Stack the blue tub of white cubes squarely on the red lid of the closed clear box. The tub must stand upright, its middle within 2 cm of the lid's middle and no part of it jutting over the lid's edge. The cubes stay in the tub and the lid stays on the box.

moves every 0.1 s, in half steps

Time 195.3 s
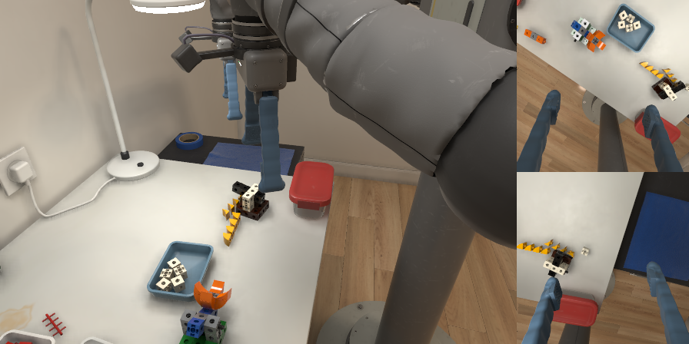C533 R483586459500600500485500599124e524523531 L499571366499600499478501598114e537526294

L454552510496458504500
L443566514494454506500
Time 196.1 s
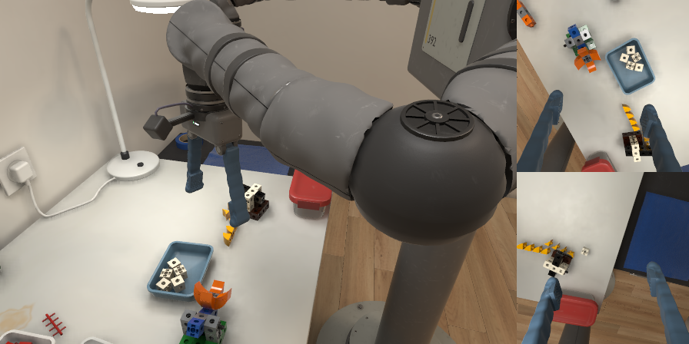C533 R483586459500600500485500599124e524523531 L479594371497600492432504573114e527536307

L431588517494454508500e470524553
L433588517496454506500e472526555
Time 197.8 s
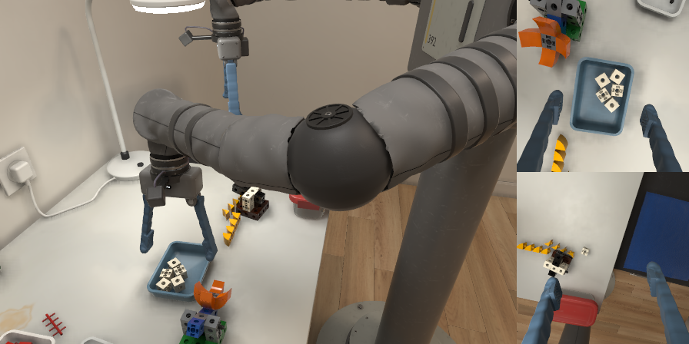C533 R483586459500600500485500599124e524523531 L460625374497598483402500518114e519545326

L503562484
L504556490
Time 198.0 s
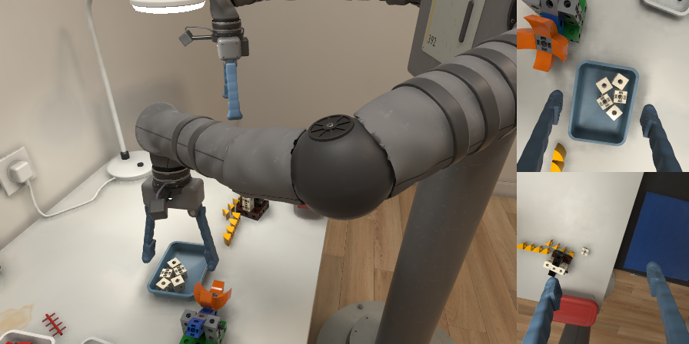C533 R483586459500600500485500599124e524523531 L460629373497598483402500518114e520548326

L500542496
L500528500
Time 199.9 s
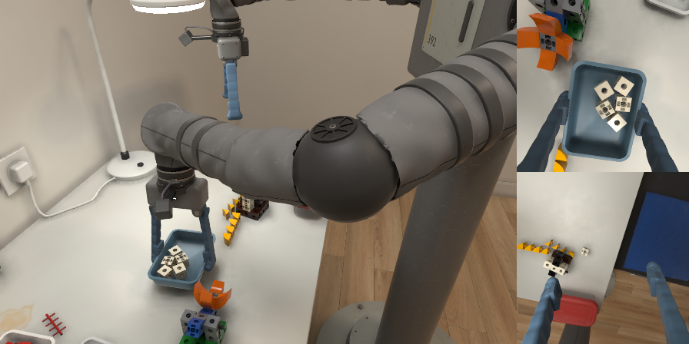C533 R483586459500600500485500599124e524523531 L462627374496598483402500519090e520546325

L560406550
L577418565
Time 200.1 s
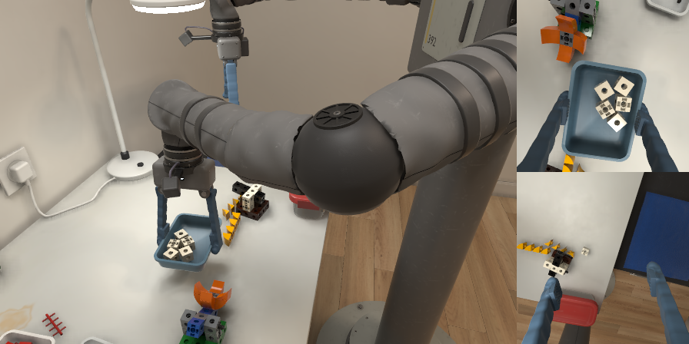C533 R483586459500600500485500599124e524523531 L466619377496599483402499519090e519542323

L591440576
L599460584500502498500
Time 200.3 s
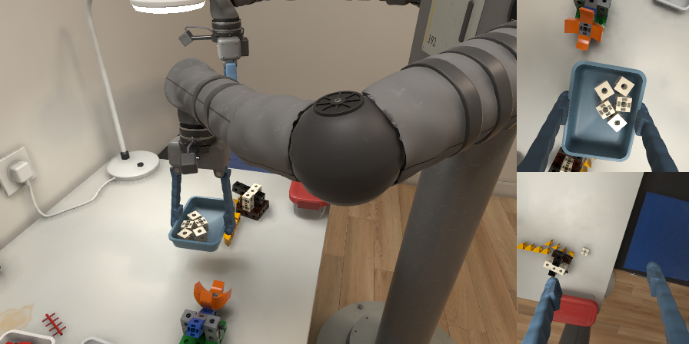C533 R483586459500600500485500599124e524523531 L473613383496598483402499519090e519540323

L608480588e483484533
L608490590500504498500
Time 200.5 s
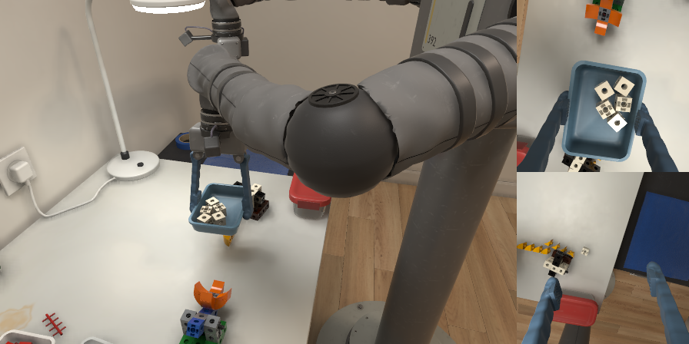C533 R483586459500600500485500599124e524523531 L482611391496598483402499519090e518539325

L610496590
L610500592500504498500
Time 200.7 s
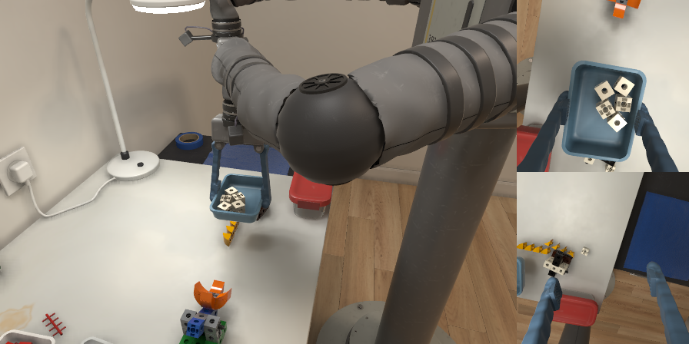C533 R483586459500600500485500599124e524523531 L491610398496598483402500520090e516538329

L608500590e479504567
L608500590500504498500e479502575
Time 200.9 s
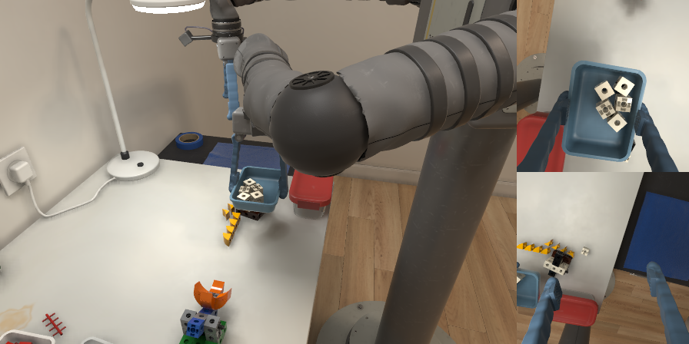C533 R483586459500600500485500599124e524523531 L500610406496598483402500521090e514539334

L606500588
L601502584
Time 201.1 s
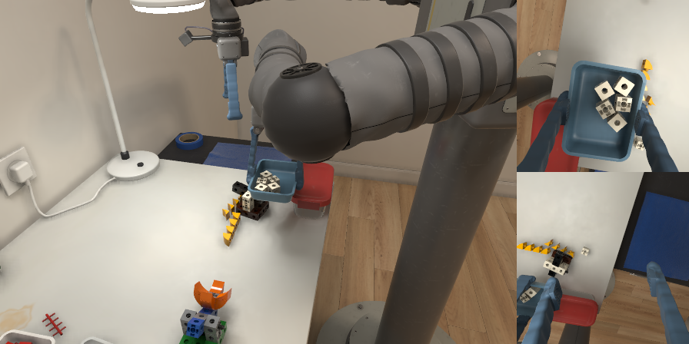C533 R483586459500600500485500599124e524523531 L507610411496598482402500522090e512539341

L589504575e489506576
L574504561502502498500e491500566
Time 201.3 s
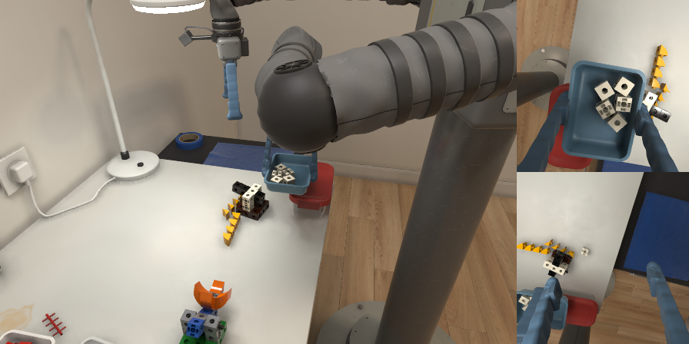C533 R483586459500600500485500599124e524523531 L517611420496598482403500522090e511540348

L554504544
L537502531
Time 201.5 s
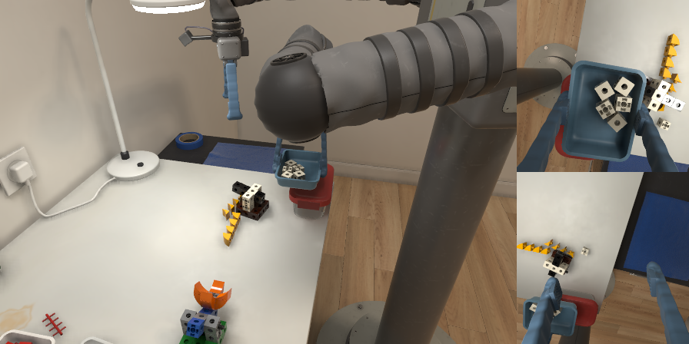C533 R483586459500600500485500599124e524523531 L522611424496598483403500523090e511540353

L521502515
hold
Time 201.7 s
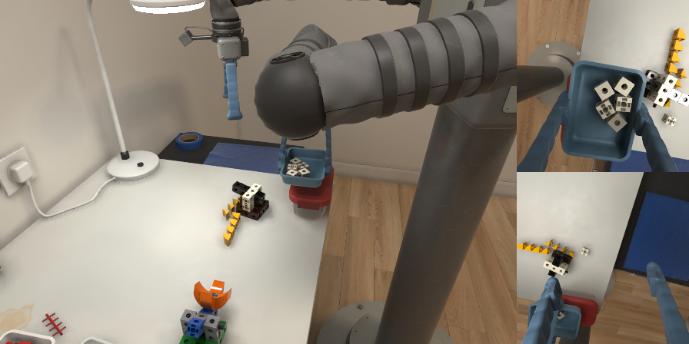C533 R483586459500600500485500599124e524523531 L525611426496598483403501523090e511540355

L502500502
hold
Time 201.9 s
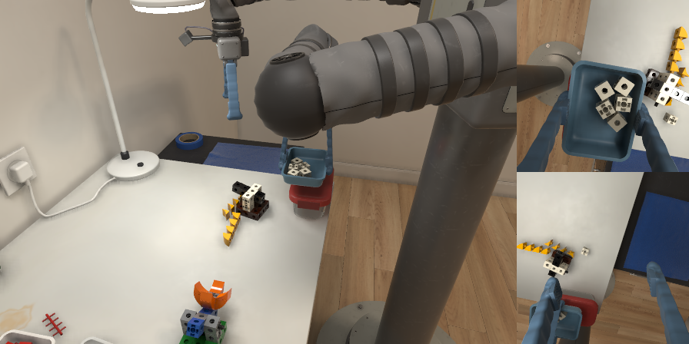C533 R483586459500600500485500599124e524523531 L525611426497599483403501523090e511540355

hold
L506502506
L512506512
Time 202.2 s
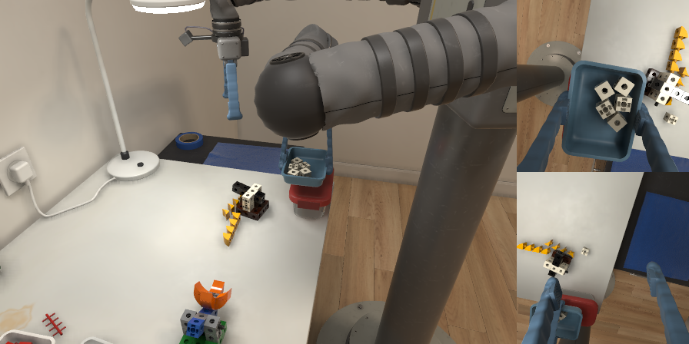C533 R483586459500600500485500599124e524523531 L525612426497599483403501523090e511540355

L523514521
L529520525
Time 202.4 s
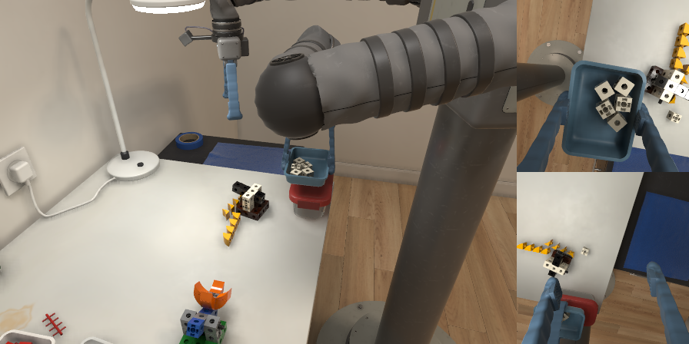C533 R483586459500600500485500599124e524523531 L527613428497598483403501523090e511541357

L527526525
L519528517e503512524
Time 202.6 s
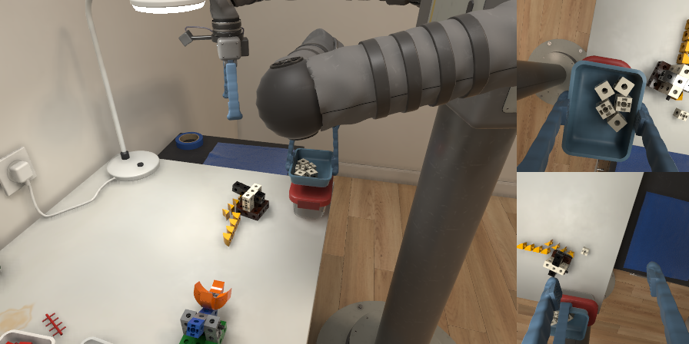C533 R483586459500600500485500599124e524523531 L530615430497598483403501523090e511543360

L510526510e501504514
L504524504e500498508
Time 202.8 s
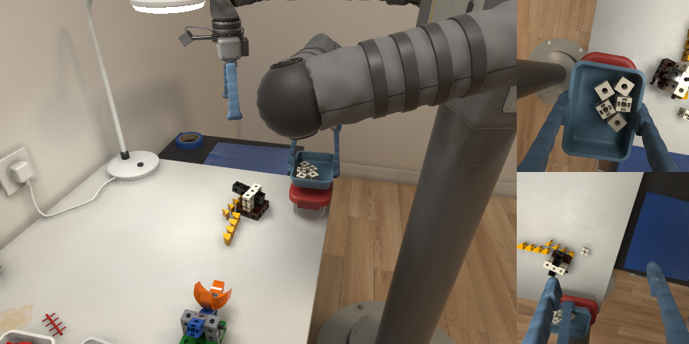C533 R483586459500600500485500599124e524523531 L530617431496598483403501523090e511543362

L502518502
L500514500
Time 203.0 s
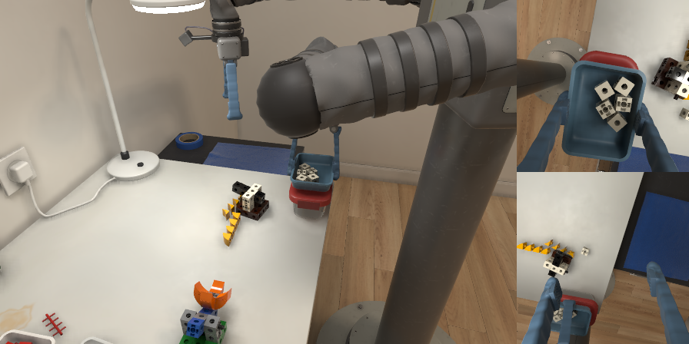C533 R483586459500600500485500599124e524523531 L531619431497598483403501523090e511543362

L500508500
hold
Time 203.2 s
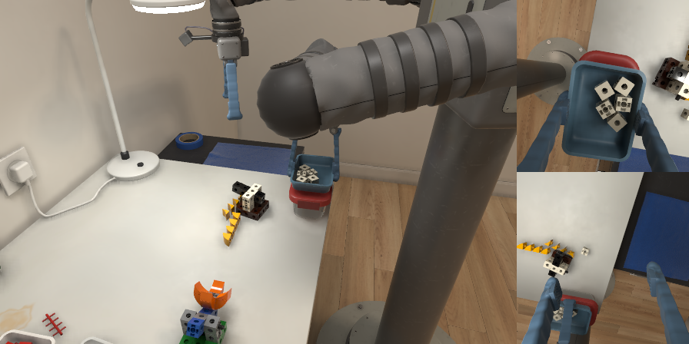C533 R483586459500600500485500599124e524523531 L531620431497599483403501523090e511544362

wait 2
L500500500500498500525
hold
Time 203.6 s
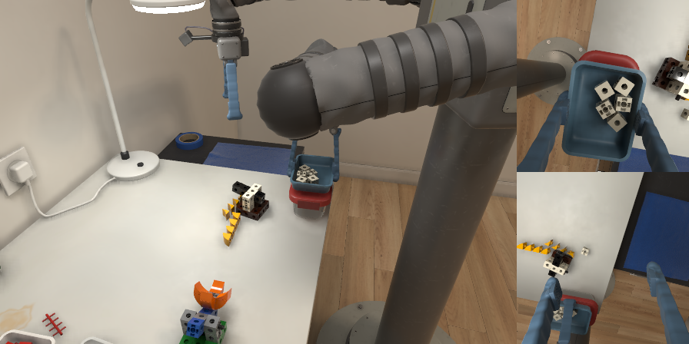C533 R483586459500600500485500599124e524523531 L530620431497599483403501523090e511544362

hold
hold
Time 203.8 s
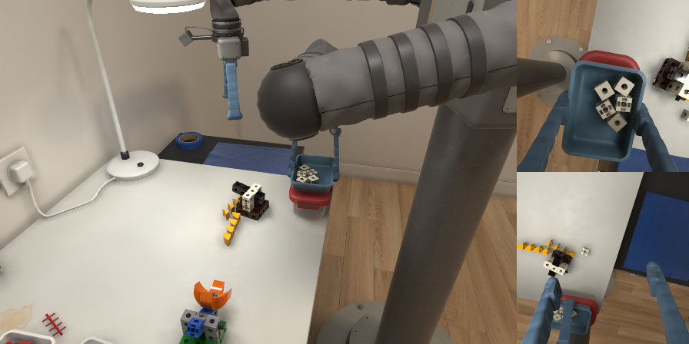C533 R483586459500600500485500599124e524523531 L530620431497599483403501522090e511544362

hold
hold
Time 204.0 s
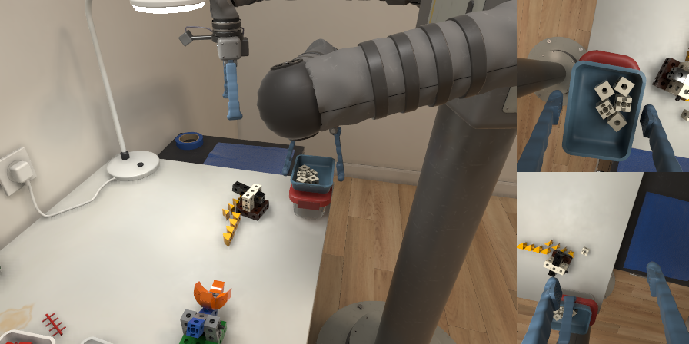C533 R483586459500600500485500599124e524523531 L530620431497599483403501522115e511544362

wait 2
L500494500
L500482500
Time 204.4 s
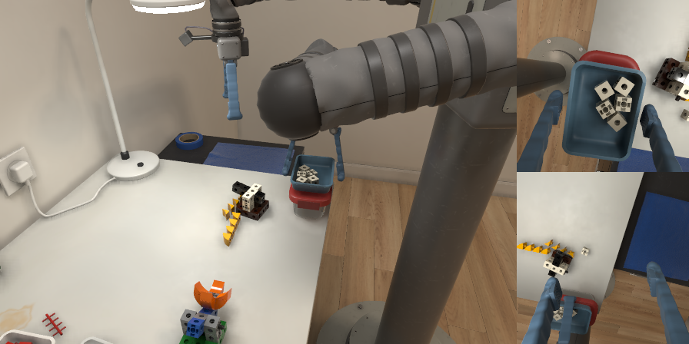C533 R483586459500600500485500599124e524523531 L530620431497599483403501522115e511544362

L500458500
L500432500
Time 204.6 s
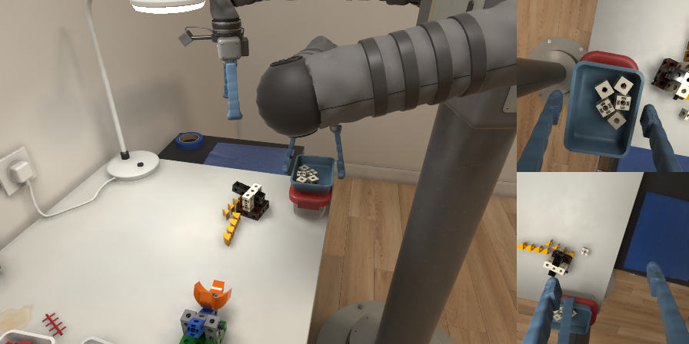C533 R483586459500600500485500599124e524523531 L531617431497599483403501522115e511542362

L510412490
L525404473
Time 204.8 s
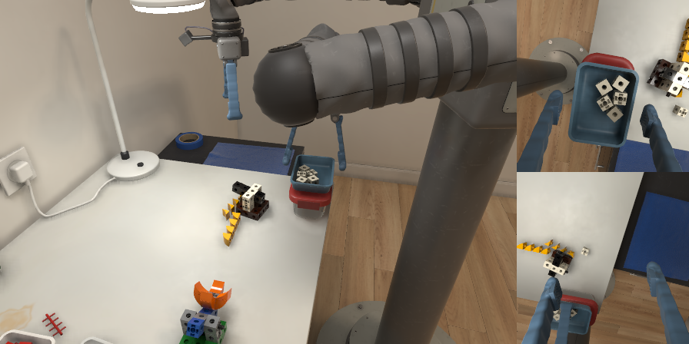C533 R483586459500600500485500599124e524523531 L531612431497599483403500522115e510538362

L542416456
L550440448e497474468
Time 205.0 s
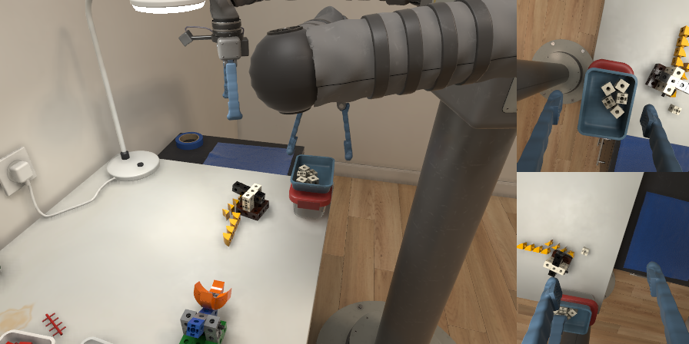C533 R483586459500600500485500599124e524523531 L533604429496599484403500522115e509533359

L548464452e499490472
L537480463e501498480
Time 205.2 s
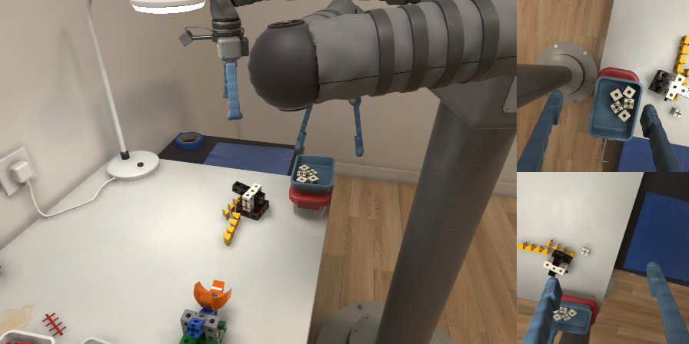C533 R483586459500600500485500599124e524523531 L537599424496599484403500523115e509531356

L523488477e500498488
Le500500496
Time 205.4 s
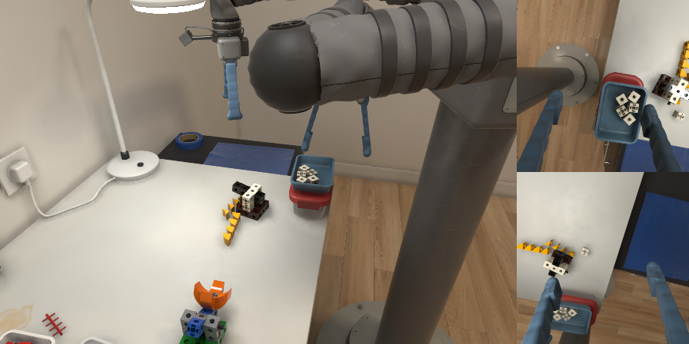C533 R483586459500600500485500599124e524523531 L540597421496599484403500523115e509531355

hold
hold
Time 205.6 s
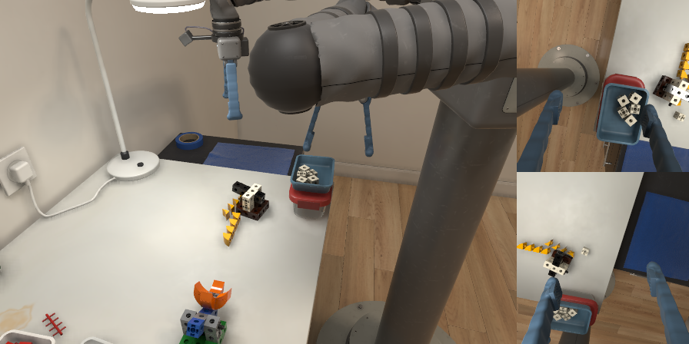C533 R483586459500600500485500599124e524523531 L541597420497599483403500522115e509531355

hold
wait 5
L500500498
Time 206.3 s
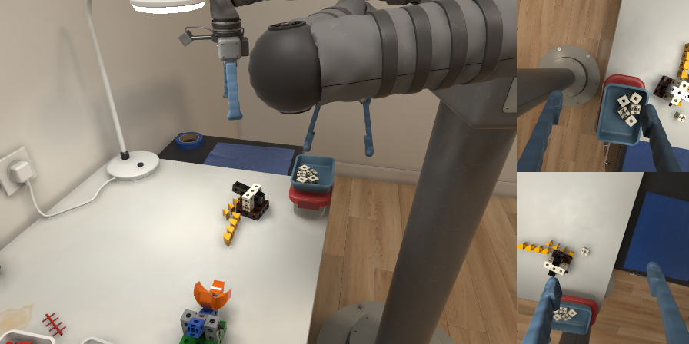C533 R483586459500600500485500599124e524523531 L541597420497599483403501522115e509531355

hold
hold
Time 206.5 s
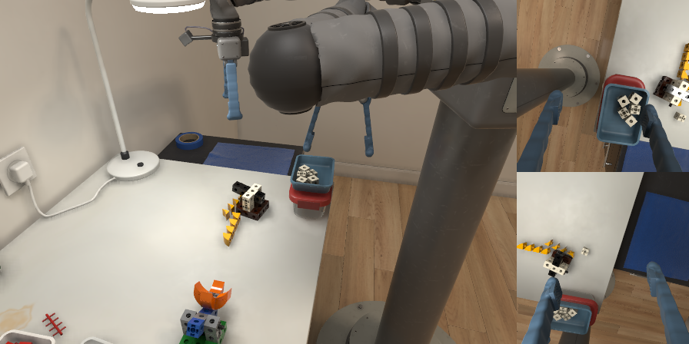C533 R483586459500600500485500599124e524523531 L541597420497599483403501522115e509531355

hold
hold
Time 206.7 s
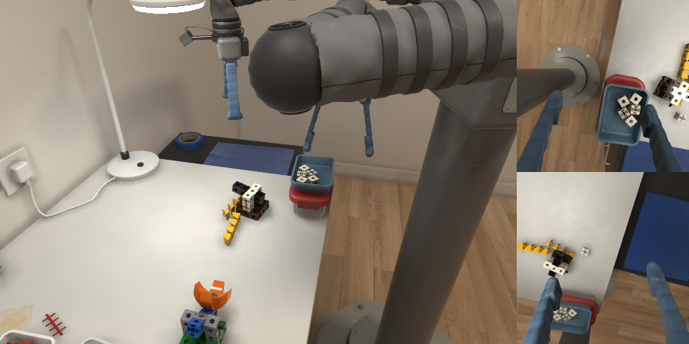C533 R483586459500600500485500599124e524523531 L541597420497599483403501522115e509531355

hold
hold
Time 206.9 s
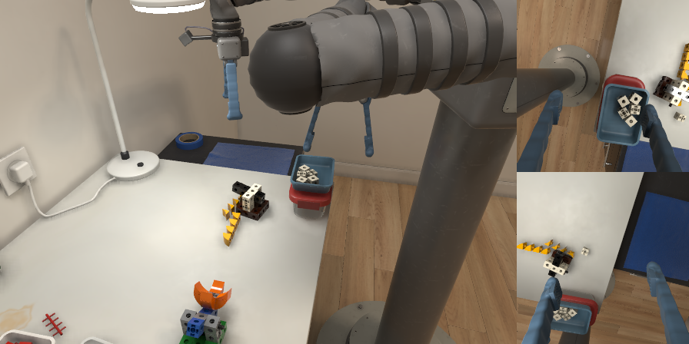C533 R483586459500600500485500599124e524523531 L541597420497599483403501522115e509531355

done
